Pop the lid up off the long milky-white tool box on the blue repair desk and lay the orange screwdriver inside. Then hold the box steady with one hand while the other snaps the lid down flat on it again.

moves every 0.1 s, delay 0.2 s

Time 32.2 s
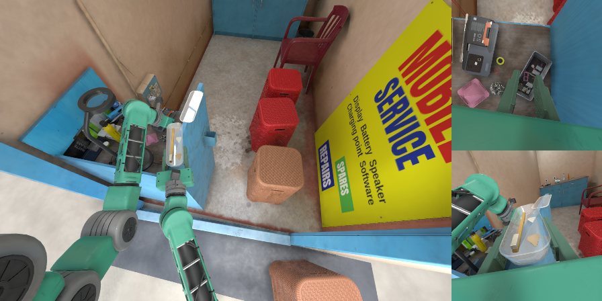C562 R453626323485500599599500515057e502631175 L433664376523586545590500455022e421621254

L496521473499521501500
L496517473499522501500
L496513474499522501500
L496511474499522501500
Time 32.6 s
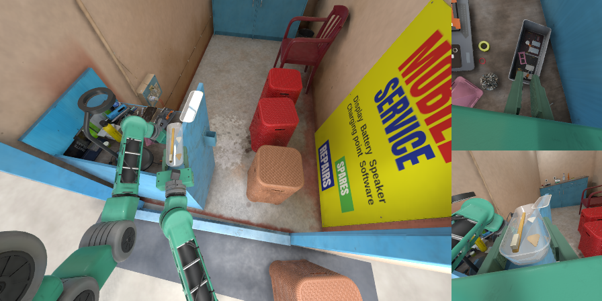C562 R453626323485500599599500515057e502631175 L432676365532587536574501433015e420623247

L496509475499521502500
L496508475499521502500
L496507475499522501500
L495507475499522501500
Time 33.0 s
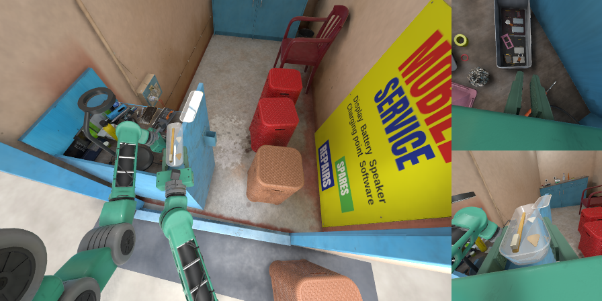C562 R453626323485500599599500515057e502631175 L430681355540588525552501414015e420624245

L494508475499521501500
L495508476499521502500
Re500499500 L495507479498518501500e499504501
L497504485499513501500
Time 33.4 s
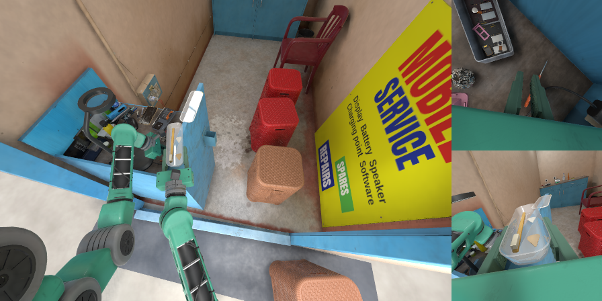C562 R453626323485500599599500515057e502631175 L428684345544589513525501403015e420624245

L498502492499507500500
hold
hold
hold
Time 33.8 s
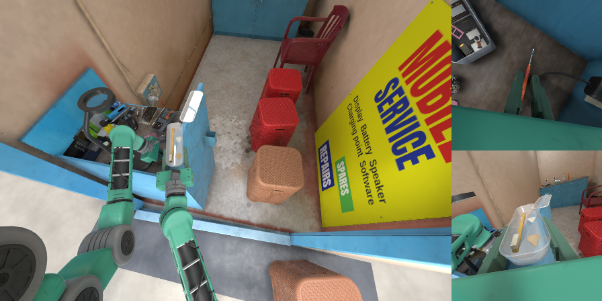C562 R453626323485500599599500515057e502631175 L427685339544590503507500400015e420625244

L500506498500501500500
L500511497
L500514496500501500500
L500511498
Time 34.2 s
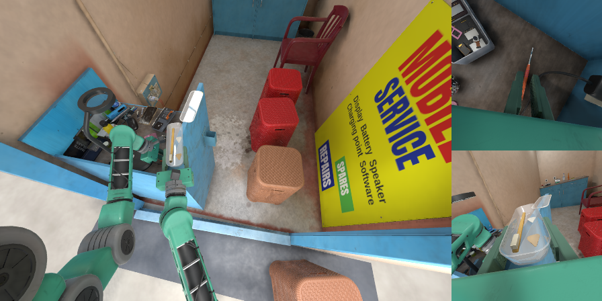C562 R453626323485500599599500515057e502631175 L427687338544590502505500400015e420625245

L500510499
L500507500
L500505500
L500505500500500501485
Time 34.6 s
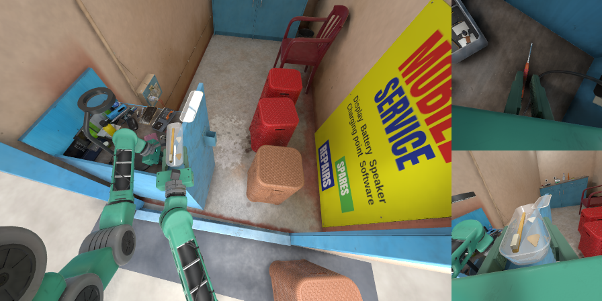C562 R453626323485500599599500515057e502631175 L427691338544590502505500400015e420626244

hold
hold
L500505500501500500500
hold
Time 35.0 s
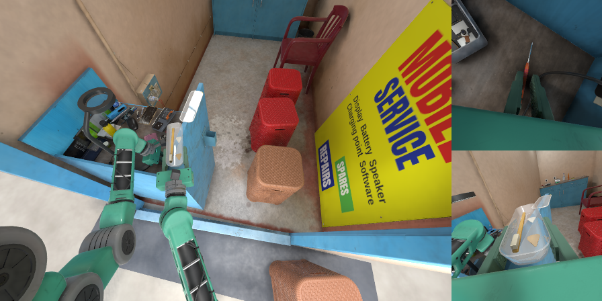C562 R453626323485500599599500515057e502631175 L427691338544590501505499400015e420626245

L500504501
hold
hold
hold
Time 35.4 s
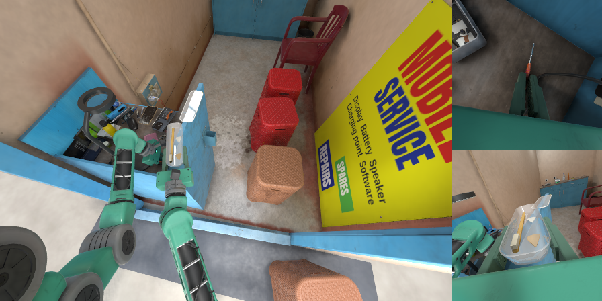C562 R453626323485500599599500515057e502631175 L427691337544590501505499400007e420626245

hold
L500491503501497500500
L500481505501494500500
L500476509501488500500
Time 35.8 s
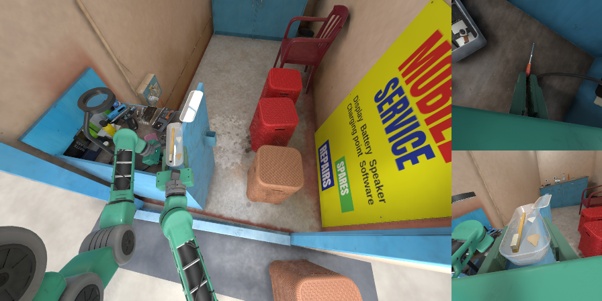C562 R453626323485500599599500515057e502631175 L427691337544590502505499400006e420626245

L500481510500482499500
L500485512500479499500
L499488512500478499500
L499488513501478500500
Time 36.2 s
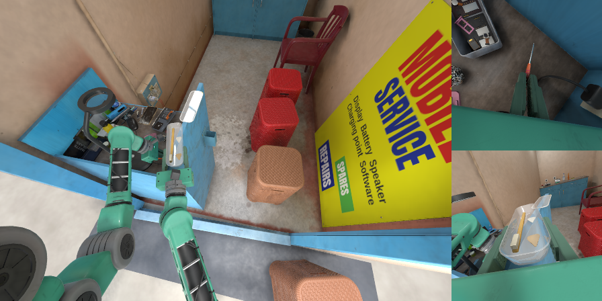C562 R453626323485500599599500515057e502631175 L427683341543589512526500404006e420625241

L499488512501478499500
L499487512501479499500
L498486512500479499500
L498483512500478500500
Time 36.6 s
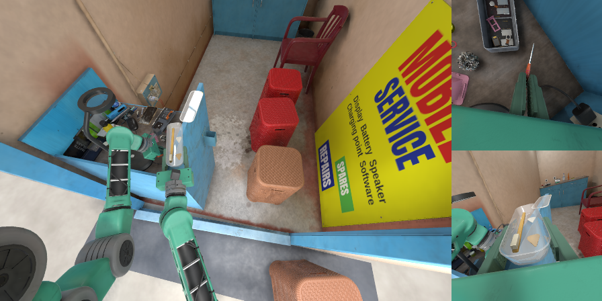C562 R453626323485500599599500515057e502631175 L426678345539589523550500413006e421624239

L499480511501478500500
L500475509501479499500
L501468509501479499500
L503457507500480499500
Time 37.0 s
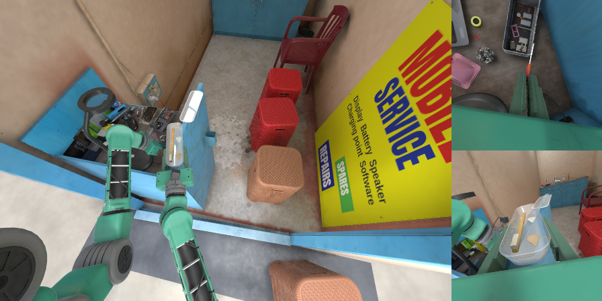C562 R453626323485500599599500515057e502631175 L426672350531589534573501431006e422623236

L505448505500481500500
L506441502500484500500
L507439501500487500500
L508438500500488500500
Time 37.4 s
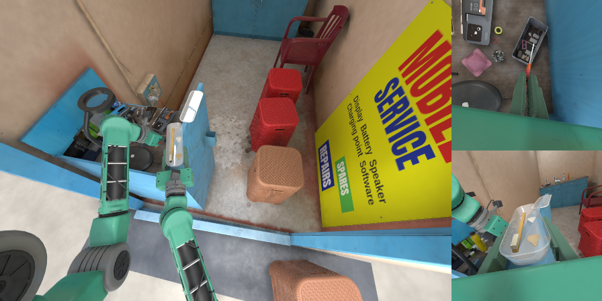C562 R453626323485500599599500515057e502631175 L427655352522588542588500453006e422621234

L509438499500488500500
L513442494499486500500
L519449488499484499500
L528464479498482500500
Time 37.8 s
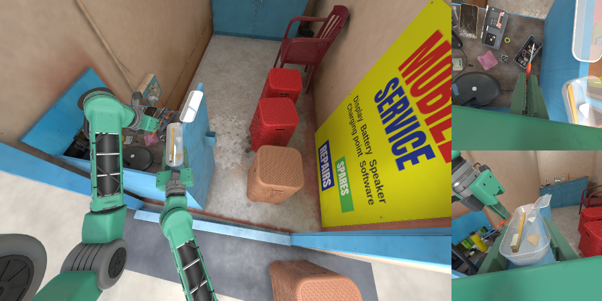C562 R453626323485500599599500515057e502631175 L430631352515588545595501468006e421616237

L534479472498480500500
L539492466498479500500
L539499466498479500500e495499490
Re500500500 L533508471498482500500e496505495
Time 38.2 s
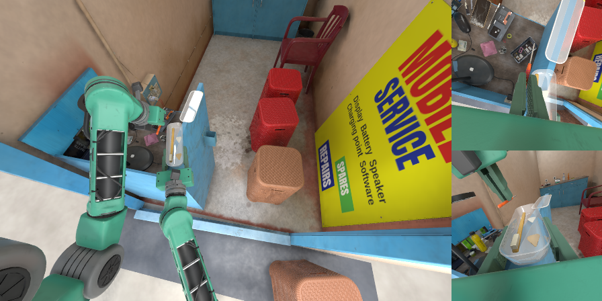C562 R453626323485500599599500515057e502631175 L441618343503589546600500493006e421611236

L524516479498487500500e496507497
L513522488498493499500
L505523495
L501520499
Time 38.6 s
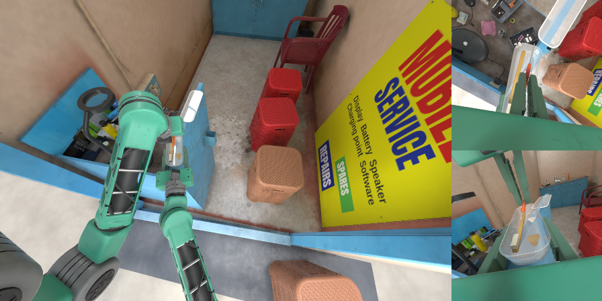C562 R453626323485500599599500515057e502630175 L453621333493590544599500514006e419611233

L500517500500500500510
L500511500500500500508
hold
hold
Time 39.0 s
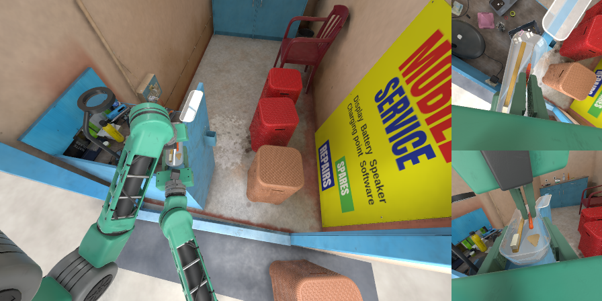C562 R453626323485500599599500515057e502630175 L453628332493590543599500515006e418613230

hold
hold
hold
hold
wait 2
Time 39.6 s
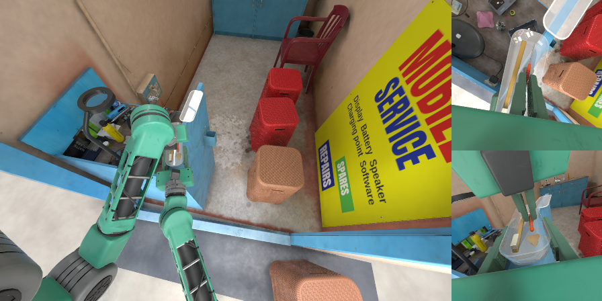C562 R453626323485500599599500515057e502630175 L453629332494590543599500515009e418613230

hold
hold
L500489500
L501477501500500500540
L501467506501501500540
